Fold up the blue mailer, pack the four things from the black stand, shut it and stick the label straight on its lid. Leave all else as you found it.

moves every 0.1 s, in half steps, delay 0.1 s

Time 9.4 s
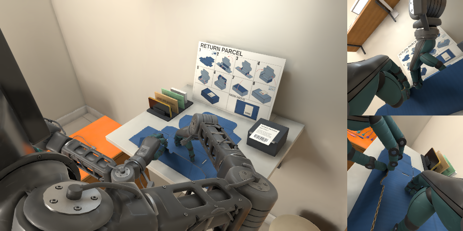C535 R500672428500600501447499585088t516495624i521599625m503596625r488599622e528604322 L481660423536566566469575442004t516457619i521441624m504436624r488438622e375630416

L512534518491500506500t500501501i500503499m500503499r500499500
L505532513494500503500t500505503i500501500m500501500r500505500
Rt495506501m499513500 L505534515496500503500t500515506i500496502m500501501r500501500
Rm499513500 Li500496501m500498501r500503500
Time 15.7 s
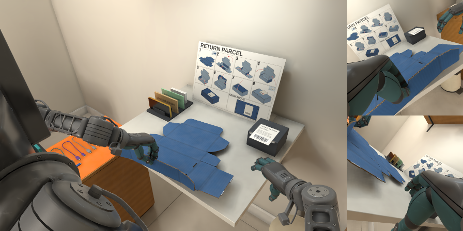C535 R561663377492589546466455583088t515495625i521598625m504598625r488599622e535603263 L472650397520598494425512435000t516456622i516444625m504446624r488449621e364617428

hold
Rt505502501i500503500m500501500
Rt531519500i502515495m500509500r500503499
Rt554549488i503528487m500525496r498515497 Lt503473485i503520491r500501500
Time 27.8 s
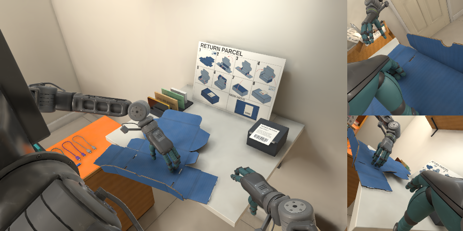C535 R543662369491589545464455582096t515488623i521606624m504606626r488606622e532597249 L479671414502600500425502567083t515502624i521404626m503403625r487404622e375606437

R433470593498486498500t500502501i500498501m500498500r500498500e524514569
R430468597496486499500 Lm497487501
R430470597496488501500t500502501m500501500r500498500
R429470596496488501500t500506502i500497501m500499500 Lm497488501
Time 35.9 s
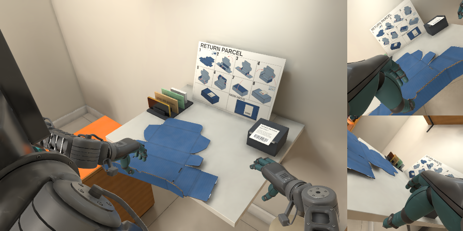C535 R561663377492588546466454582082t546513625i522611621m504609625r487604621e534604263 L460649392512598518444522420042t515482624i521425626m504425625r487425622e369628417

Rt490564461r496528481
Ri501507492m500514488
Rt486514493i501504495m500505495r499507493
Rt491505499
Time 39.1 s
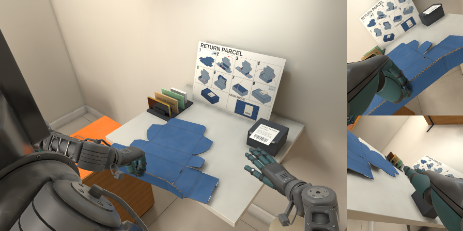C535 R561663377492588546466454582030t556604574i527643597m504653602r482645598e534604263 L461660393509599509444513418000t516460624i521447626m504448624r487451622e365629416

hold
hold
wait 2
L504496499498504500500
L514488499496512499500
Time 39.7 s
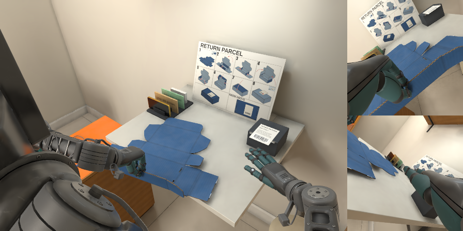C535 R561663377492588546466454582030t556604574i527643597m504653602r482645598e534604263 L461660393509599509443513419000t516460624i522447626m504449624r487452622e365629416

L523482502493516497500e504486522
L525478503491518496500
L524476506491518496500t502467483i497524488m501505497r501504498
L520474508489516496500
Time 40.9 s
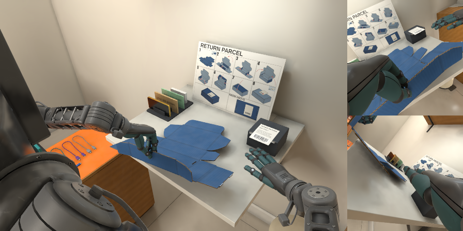C535 R561663377492588546466454582030t556604574i527643597m504653602r482645598e534604263 L472643400518597484425503434000t517460624i522447626m505450624r487454621e363619427

R500500498 L503498504498500498500
Lt501467483i497525487r501503499
hold
hold
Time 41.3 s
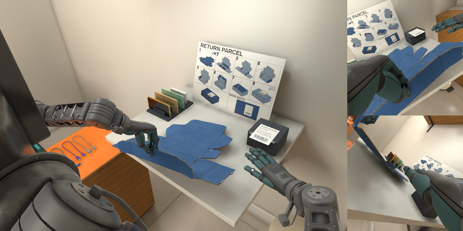C535 R561663377492588546466454582030t556604574i527643597m504653602r482645598e534604263 L473643400519597482424502435000t516460624i522447626m505450624r488454621e363618428

L500500498
hold
L500500498
hold
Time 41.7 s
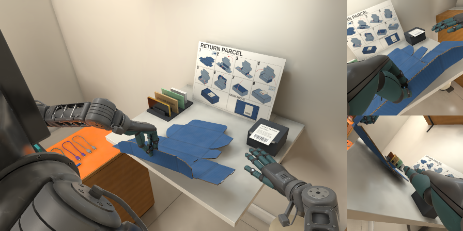C535 R561663377492588546466454582030t556604574i527643597m504653602r482645598e534604263 L473643400519597482424502435000t516460624i522447626m505449624r488454622e363618427

Lm500504498r501503498
hold
R500506502 L500500500500502500500
R502532510e500512520 L498500500498506500500
R506564519 L498500502498508498500
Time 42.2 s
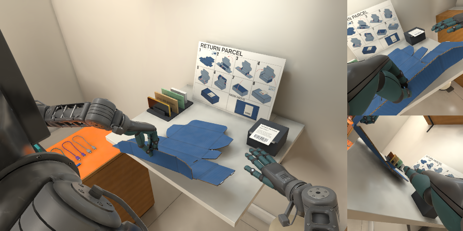C535 R561663377492588546466454582030t556604574i527643597m504653602r482645598e534604263 L473643400518597482424502435000t516460624i522447626m505449624r488454621e363618427

R505592527 L498500502497510496500
R501602535500498500500 L500500502497510496500
R485580546500490500500
R468544557500484498500
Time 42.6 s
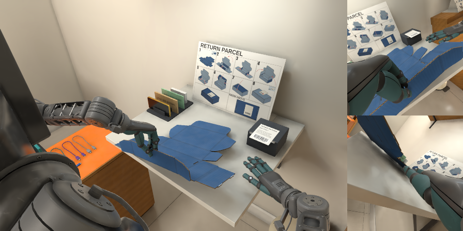C535 R562680382492588546466454582030t556604574i527643597m504653602r482645598e531613274 L473643400518596479420502440000t517460624i522446626m505449624r488454621e360617428

R454518566498478498500
R446508570498476498500e497500578
R441502573500474500500
R441500573500476500500
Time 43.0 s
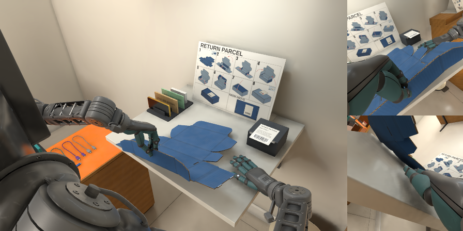C535 R553686394485589544454455576030t556604574i527643597m504653602r482645598e529617291 L473643400519596479420502441000t516460624i522447626m505449624r488454621e360617428

R438500569500478500500
R439500565500482500500 Lt500468483i497526487
R441500563500484500500
R443500560500484498500 L500502498
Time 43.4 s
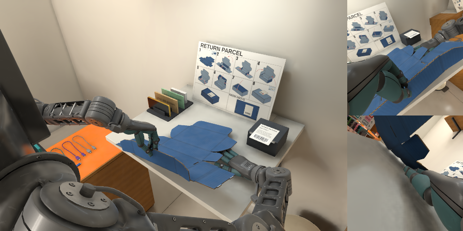C535 R541686409479588542443454568030t556604574i527643597m504653602r482645598e525617307 L473643400519596479420502441000t516460624i522447626m505449624r488453621e360617428

R446500556500486500500 L500516492507500496500
R454498548500488500500 L499530486515500495500e498510490
R473500528 L500540480519500494500
R490500510 L501540484521500494500
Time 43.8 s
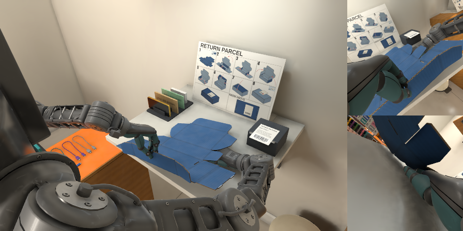C535 R530686420475588539436454562030t556604574i527643597m504653602r482645598e519615321 L473646399520597484420507441000t516459624i521446626m505449624r488453621e360618427

L500540482521500494500
L500540482522500496500
L500540482522500496500
L499540484521500494500
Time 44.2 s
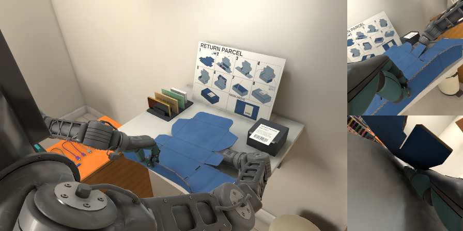C535 R529686421475588539435454561030t556604574i527643597m504653602r482645598e519615322 L473654396524597498420519442000t516459624i521446626m505449624r488453621e360622423

L498538482521500494500
L499536484520500496500t499475489i498520491m500503499r500502499
L502524491514500497500t500491497i499507497m500501499r500501500
Lt500501500i500499500m500499500r500499500
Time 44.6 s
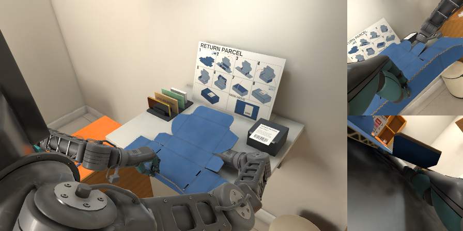C535 R529686421474588539435454561030t556604574i527643597m504653602r482645598e519615322 L473662393527595513421530446000t516460624i521446626m505449624r488453621e360627418

Lt500503500i500497500m500497500r500497500
Lt500503500i500497500m500496500r500496500
Lm500497500
Lm500499500
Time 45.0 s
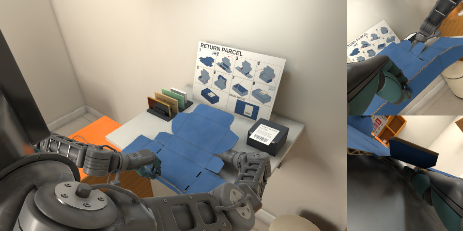C535 R529686421475588539435454561030t556604574i527643597m504653602r482645598e519615322 L473663393528595515422532447003t516463624i521444626m505446624r488451622e360628417

hold
Lt500503500i500494500m500497501r500493500
Lt499504500i500496500m500496501r500492500
L502500502t499505500i500495499m500494501r500491500
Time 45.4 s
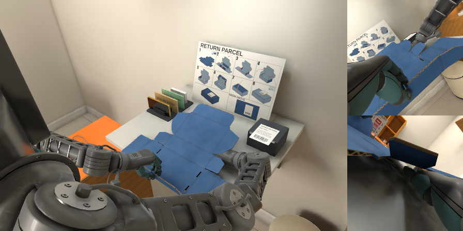C535 R529686421475588539435454561030t556604574i527643597m504653602r482645598e519615322 L473663393528595515422532447008t516465624i521440626m505444625r488446622e360628417

L503502504500496500500t499504500i500497499m499494500r500492500
L505504503500494500500t499504500i500497499m499494500r500493500
L505508505500492500500t500504500i500496500m499494500r500494500
L507508507502492500500t500505500i500496500m500495500r500495500
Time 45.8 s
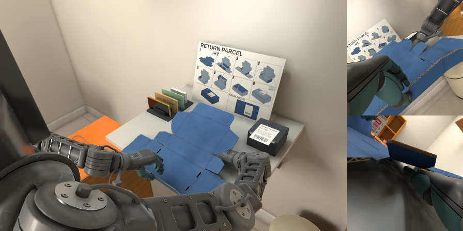C535 R529686421475588539435454561030t556604574i527643597m504653602r482645598e519615322 L474663394528595516423532445019t515470624i521436625m504436625r488436622e360628416

L507508507502490500500t500505500i500495500m500495500r500495500e515506495
L509508506502490500500t500505500i500495500m500495500r500495500
L508510509502490502500t500506500i500495500m500494500r500495500
L507510507502490502500t500505500i500495500r500495500
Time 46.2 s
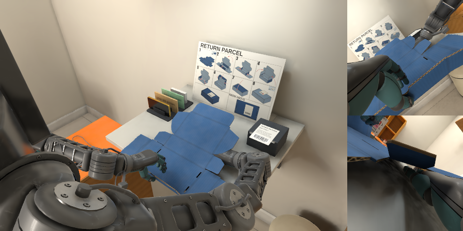C535 R529686421475588539435454561030t556604574i527643597m504653602r482645598e518615322 L476665395527594519427533440031t515476624i521430625m504430625r488429622e363630415

L507510505502490500500t500505500i500495500m500495500r500495500
L507510505502490500500t500505500i500495500m500495500r500495500
L507508507502490500500t500506500i500495500m500494500r500495500
L508508509502490500500t500505500i500496500r500496500
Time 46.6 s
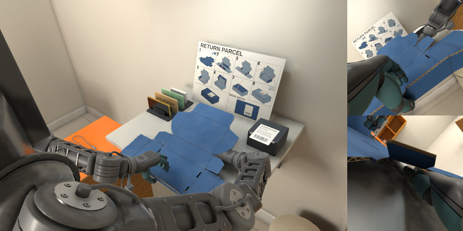C535 R529686421475588539435454561030t556604574i527643597m504653602r482645598e518615322 L477667397525594522431533435044t515482624i521424625m504423625r488423622e366632412

L509508506502492500500t500506500i500495500m500495500r500495500
L507510507502492500500t500505500i500495500m500496500r500495500
L505512505500492500500t500505500i500495500m500495500r500495500
L503518504500492500500t500504500i500495500m500495500r500495500
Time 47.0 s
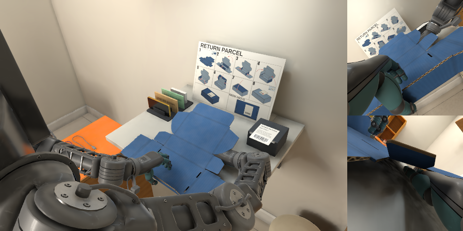C535 R529686421475588539435454561030t556604574i527643597m504653602r482645598e518615322 L478669398524594525436534431056t515489624i521418625m504418625r488417622e368633410

L500530500t500505500i500495500m500495500r500495500
L497542496t500505500i500495500m500495500r500495500
L497546494t500505500i500495500m500495500r500495500
L495548495i500497500r500497500e501504494
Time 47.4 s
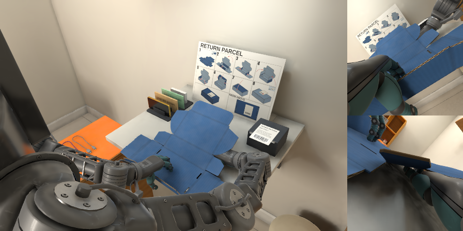C535 R529686421475588539435454561030t556604574i527643597m504653602r482645598e518615322 L479674398524594526438535430068t515494625i521411625m504411624r488411622e369635408

L495540497
L496536499m501500503
Lm502502504
Lm502503505
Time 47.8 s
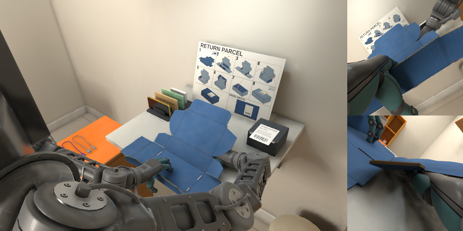C535 R529687421474588539436454561030t556604574i527643597m504653602r482645598e518615323 L478676398526592529439539431075t515497625i521407625m503406622r488409622e368635407

R502494500 Li500504501m502504505
R500478492e525500460 Li500504501
R494460481 Lm502505505
R483458467498502500500 Li500504500m502505505
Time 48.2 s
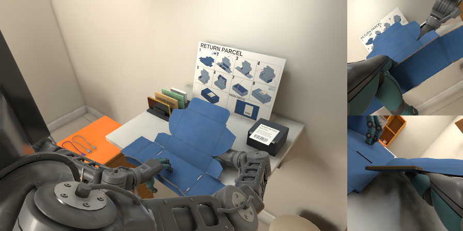C535 R528684421475588539435454561030t555603576i527643597m504653602r482645598e520615320 L478676398527592529440540431075t515497625i521408625m503407624r488409622e368635407

R469464457 Lm502506505
R460478451500500502500 Li500504500
R458492451t505500497
R462506454t507500496 Lm502506504
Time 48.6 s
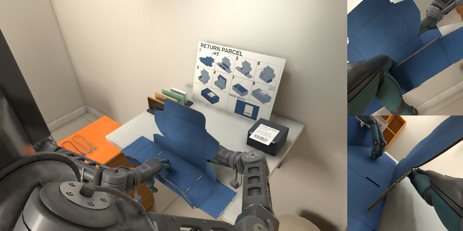C535 R522678413475589539436455563029t551605576i527643597m504653602r482645598e527616303 L478676398527592530440540431073t515497625i521410625m504408625r488409622e368635407

R471512459t508499496
R480512469t510499497e503502473
Rt513497497 Lm502505504
Rt513496499 Li500501500
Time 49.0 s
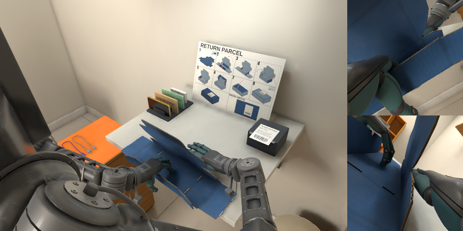C535 R518680407474589538437455563026t547607573i527643597m504653602r482645598e528618295 L479676398527591530440540431073t515497625i521411625m504407626r488409622e368635407

Rt514495499 Li500501500m502507503
Rt512496500 Li500501500m502508503
Rt511496501 Li500500501
Rt510496501 Lm502509502
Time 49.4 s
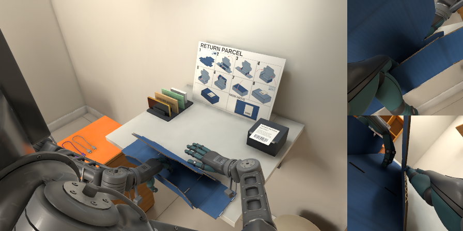C535 R517680407474589539437454563029t555605572i527643597m504653602r482645598e528618294 L478676398527591530440540431073t515497625i521410625m504407626r488409622e368635407

Rt509495501 Li501500500
Li500500499
Lm501510502
Rt505497501
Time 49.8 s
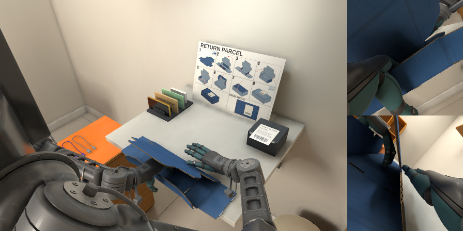C535 R517679407474588539437454562031t560603573i527643597m504653602r482645598e528618294 L478676398527592530440540431074t515497625i521410625m504407625r488409622e368635407

Rt504498501
R504502497t503498501 Lm501511502
R517496513t504497501 Li500499500
R532492528 L495528497
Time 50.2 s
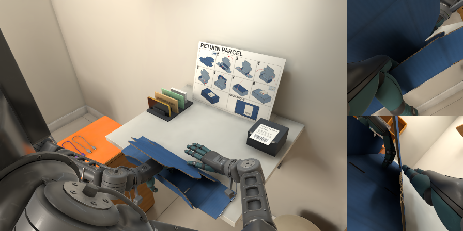C535 R518679407474588539437454562031t560602574i527643597m504653602r482645598e528618294 L479676398527592530440540431074t515497625i521410625m504407625r488409622e368635407

R546494538502502498500t502499501 L491498494m501512503
R548504537t502499501 L488462492488502511500m501513502
R545512530 L492418491486508513500e505484526
R538512525t495502500 L497386496485514515500m500500499e516476540
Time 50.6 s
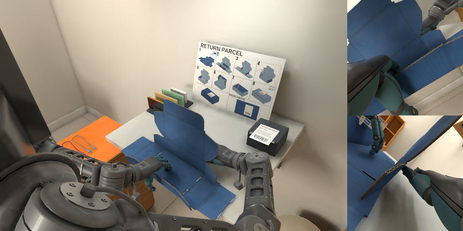C535 R527679414475588539437454562033t563601575i527643597m504653602r482645598e527617304 L477671396523594526438535430069t515497625i521409625m505417627r488409622e368635408

R525508515t494503500 L503378506483522518500m499492498e525470546
R509502506t494503499 L505390507483528520500t500501500m499491498r500499500e525468546
L505422513487540519500m499493499e508460551
L505458526493552516500i500499501m500496500r500499500e485450558
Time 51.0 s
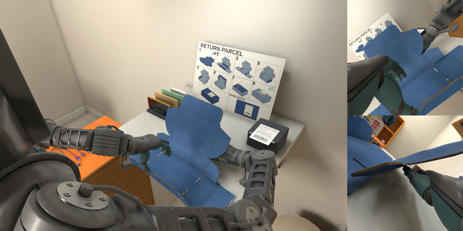C535 R531680417475588540437454562030t557603574i527643597m504653602r482645598e525615312 L477648397515598513423520439072t514497625i521409625m504411625r488408622e372630416

L504484540494566513500i500499500m500498500e466438564
L505494546494574513500t501502500i500499500m500498500r500499500e462428567
L505500548494580513500
L507502547496580513500i500498500m500498500r500498500
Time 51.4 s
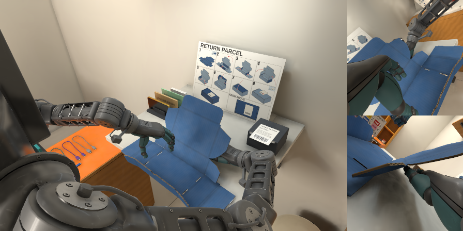C535 R531680417475589540437454562030t556604574i527643597m504653602r482645598e525615312 L478644404508600504402509481076t515499625i521408625m504408625r488408622e367618428

L509510543496576511500t500501500m500499500
L507526535496572509500t500502500i500497500m500498500r500497500
L507554527497574507500i500498500
R505502495 L506574519501572504500t500502500
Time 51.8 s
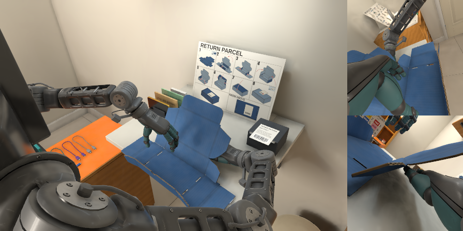C535 R531680417475589540437454562030t556604574i527643597m504653602r482645598e525615312 L479648412501600500406501533080t515501625i521405625m504406625r487405622e368607437

R526500479500506500500 L504574509500552502500m500499500
R553498457500512500500 L503564504500530500500m500499500
R575496436498516500500e527494440 L500560502500518500500
R583496427498520500500e527492431 L500558502500516500500
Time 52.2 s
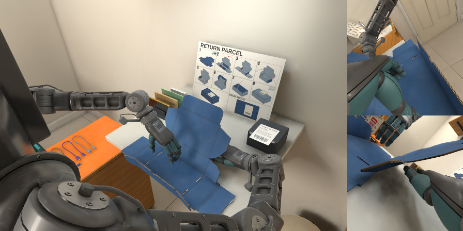C535 R538680411478589541440455566030t556604574i527643597m504653602r482645598e526615307 L480662414500600500421500562083t515502624i521405625m504405625r487404622e373608436

R586496420500526500500e524494416 L501552504500512502500
R577496415502530500500e516496405 L502548502500508502500
R564494410500530500500e512492398 L500544500
R544486412500528500500e509486392 L498538500502502500500
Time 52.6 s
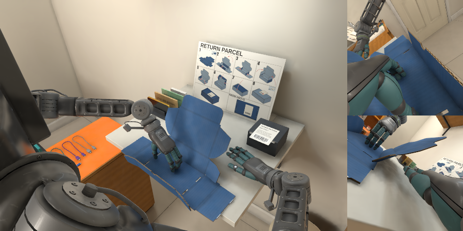C535 R555679395486589544453455576030t556604574i527643597m504653602r482645598e531614291 L481671414500600500427500568082t515502624i521405625m505406624r487404622e376612434

R508472415500522502500 L492538500
R475456413500514500500 L490538500i499499500m498496502
R452446412500510500500 Lt497498500
R445446417500508500500 Lm497495502
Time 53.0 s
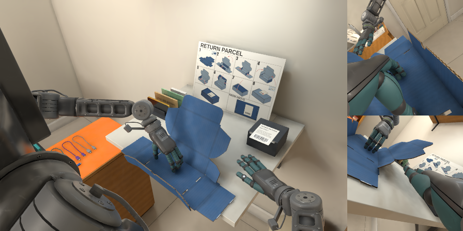C535 R555672378492589545464455582030t556604574i527643597m504653602r482645598e532609267 L481671414501600500427501569083t517504624i522405625m505407624r487404622e377612433

R448452431e497436413 Li499498500
R462464450500502502500e499446441 Lt497497500i499498500m497494502
R480480473 Lt497497501m497493502
R492494489 Lt496497500
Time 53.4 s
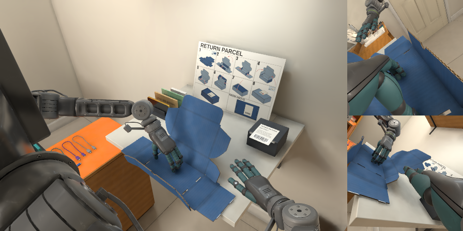C535 R546663365494589546468455583030t556604574i527643597m504653602r482645598e532597248 L481671414502600500427501569083t516503624i521405626m505407624r487404622e377612433

Lm497493502
Lt496497500m496492502
hold
Lt495497501m496492503
R501500496 Lm496491503
R503500493
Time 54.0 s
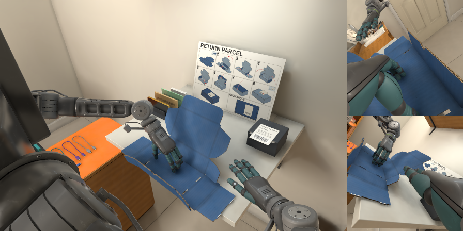C535 R546663365493589546468455583030t556604574i527643597m504653602r482645598e532596247 L481671414502600500427501569083t516503624i521404626m505406625r487404622e376612433

Lt495496500m496490502
Li500501500m496489502
hold
Lt494496500m495489502
Rt504497502i500498503 Lm495489502
Rt519478513i498489511m500493507r500498503 Lm495488502
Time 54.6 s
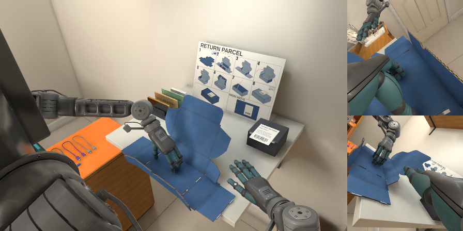C535 R546663364493589546468455583030t556604574i527643597m504653602r482645598e532596247 L481671415502600500427502568082t516502624i521404626m505406625r487404622e376612433

Rt520449532i496476521m500480516r502488511
R502498498t497422544i495468523m500467519r503478517
Rt452410538i496477515m500465515r504474517 Lt494497500m495488501
Rt445432521i498484508m500474508r503481511 Lm495487501
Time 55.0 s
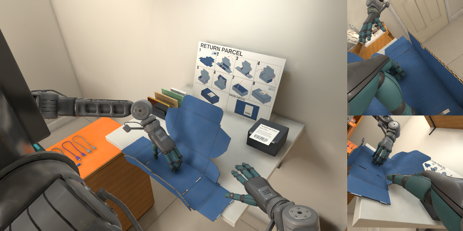C535 R546663364493589546468455583054t576559604i523622616m504633617r484633609e532596247 L481671415502600500427502568082t516502624i521404626m504405625r487404622e376612433

Rt456463504m500486503r502484507
Rt481483497m500494501r501489504 Lt494498500
Rt491495498i500498500m500497500r501492502
R486498493492504500500i500497501m500496500r500495501 Lm495487501
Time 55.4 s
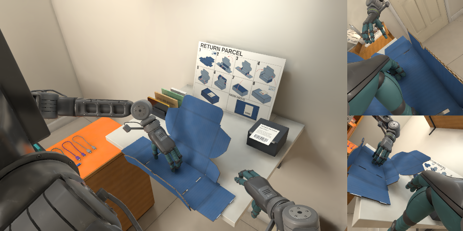C535 R546663365493589546468455583096t519492624i521606624m504607625r487609621e532596247 L481671415502600500427502568082t515502624i521404626m504405625r487404622e376612433

R465494487482512500500t498502500i500497501m500499500r500498500 Lm495486501
R454490483475516499500t499504501i500496501m500499500r500495500 Lt493498500
R456492484476516501500t500503501m500496500
R462492485480514500500
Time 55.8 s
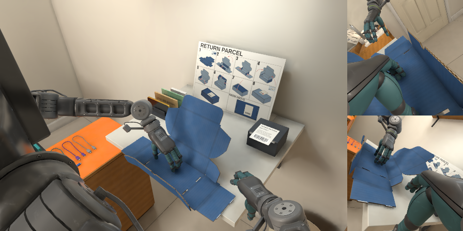C535 R540662362496593536473464589096t515492624i521602625m504605625r487604622e534588245 L481671415502600500427502568082t515502624i521404626m504405625r487404622e376612433

R462492485480512502500t500503500i500497500m500495500r500496500 Lt493499500m495485501
R462492485480512502500t500503500i500498500m500499500
R465494487480512500500t500508501i500496501m500498500 Lm495485500
R462494485478514500500t500501500i501500500m500499500r500496500
